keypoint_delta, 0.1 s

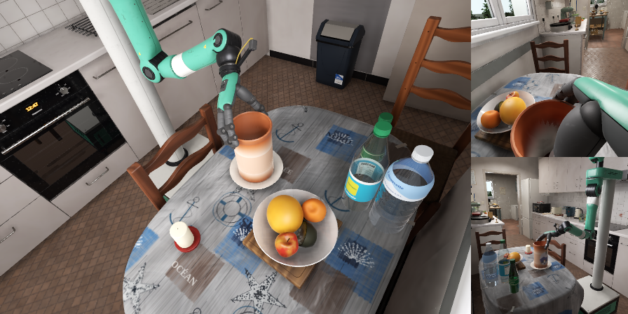R -37 544 583, 47 79 -39, -61 -2 -79, 119, tips 21 -11 152, 30 141 147, 4 135 153. Camera 748, -12 75 65, 99 15 0

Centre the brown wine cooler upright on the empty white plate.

R500500500499500501499500500t500500500i500502498m500502498
